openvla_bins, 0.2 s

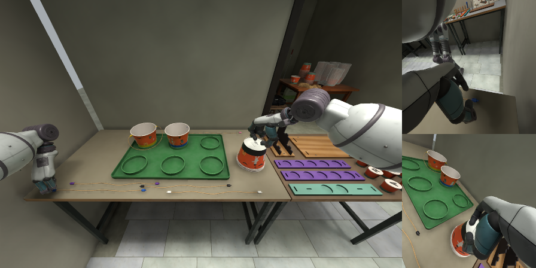R 268 39 621, 1 82 58, -45 -51 73, 10, tips 24 37 133, 26 80 135, 8 54 93. L -715 245 641, -23 80 55, -57 -57 59, 15, tips 24 -33 133, 26 -82 135, 8 -54 93. Base. Head 0 35. Camera 1413, 0 -82 -57

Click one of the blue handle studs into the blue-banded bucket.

128 129 128 128 124 125 21 128 128 128 128 128 128 128 128 128 130 134 133 120 152 145 31 129 129 128 128 128 128 128 128 128 128 128 128 128 128
